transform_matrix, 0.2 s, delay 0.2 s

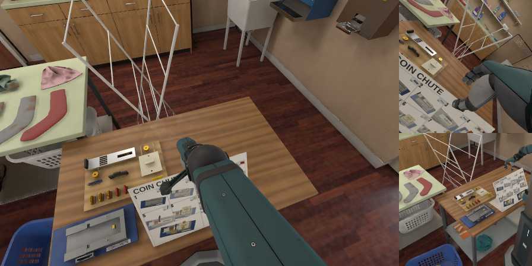R -68 481 332, 1 0 -100, -24 97 0, 53, tips 15 13 124, 21 81 126, 4 81 125. Base. Head 85 55. Camera -54 245 826, 5 57 -82, 100 -9 0
matrix: -0.971 -0.237 0.006 -0.068 -0.237 0.971 0.004 0.481 -0.007 0.002 -1.000 0.332; gripper: 0.053; thumb: 0.015 0.013 0.124; index: 0.021 0.081 0.126; middle: 0.004 0.081 0.125
base: 0.000 0.000 0.000
head: 1.482 0.958

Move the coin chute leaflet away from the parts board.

matrix: -0.969 -0.246 0.015 -0.062 -0.246 0.969 0.003 0.477 -0.015 -0.001 -1.000 0.272; gripper: 0.050; thumb: 0.015 0.014 0.125; index: 0.021 0.079 0.126; middle: 0.004 0.079 0.125
head: 1.481 0.959
